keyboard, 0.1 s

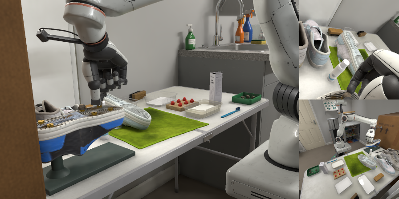R -146 213 811, 1 100 3, 9 -3 100, 1, tips 25 49 154, 26 81 157, 9 61 101, -14 57 90, -30 56 81. Base. Camera 1072, -1 24 97, 100 3 0

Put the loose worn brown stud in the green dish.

> w1 q6 x1 middle 0 0 -2 ring 0 0 -2 little 0 0 -1
